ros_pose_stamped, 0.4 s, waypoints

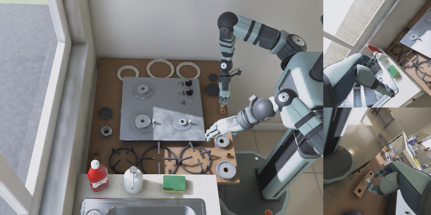R 279 -227 51, 0 1 -100, 0 100 1, 15, tips 12 20 104, 12 59 106, 6 36 62, -8 34 55. L 434 209 437, 0 0 -100, -100 0 0, 81, tips 13 10 103, 18 -89 104, 3 -89 105, -11 -90 102. Base. Camera 730 793 1429, -7 -58 -81, -100 3 6
right_pose: {position: {x: 0.2794, y: -0.2269, z: 0.0515}, orientation: {x: -0.001, y: -1.000, z: -0.004, w: 0.001}}
right_gripper: {position: 0.0152}
right_thumb: {thumb_x: 0.0124, thumb_y: 0.0198, thumb_z: 0.1044}
right_index: {index_x: 0.0124, index_y: 0.0589, index_z: 0.1056}
right_middle: {middle_x: 0.0057, middle_y: 0.0362, middle_z: 0.0621}
right_ring: {ring_x: -0.0082, ring_y: 0.0335, ring_z: 0.0554}
left_pose: {position: {x: 0.4342, y: 0.2086, z: 0.4371}, orientation: {x: 0.707, y: -0.707, z: -0.001, w: 0.000}}
left_gripper: {position: 0.0806}
left_thumb: {thumb_x: 0.0126, thumb_y: 0.0103, thumb_z: 0.1033}
left_index: {index_x: 0.0177, index_y: -0.0890, index_z: 0.1043}
left_middle: {middle_x: 0.0034, middle_y: -0.0895, middle_z: 0.1053}
left_ring: {ring_x: -0.0106, ring_y: -0.0901, ring_z: 0.1021}
base: {forward: 0.0000, left: 0.0000, turn_left: 0.000}

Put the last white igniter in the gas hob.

right_pose: {position: {x: 0.2783, y: -0.2212, z: 0.0237}, orientation: {x: -0.001, y: -1.000, z: -0.007, w: -0.001}}
right_gripper: {position: 0.0153}
right_thumb: {thumb_x: 0.0126, thumb_y: 0.0196, thumb_z: 0.1041}
right_index: {index_x: 0.0122, index_y: 0.0589, index_z: 0.1058}
right_middle: {middle_x: 0.0057, middle_y: 0.0362, middle_z: 0.0623}
right_ring: {ring_x: -0.0082, ring_y: 0.0335, ring_z: 0.0555}
left_pose: {position: {x: 0.4343, y: 0.2087, z: 0.4370}, orientation: {x: 0.707, y: -0.707, z: 0.000, w: 0.000}}
base: {forward: -0.0001, left: 0.0001, turn_left: 0.000}
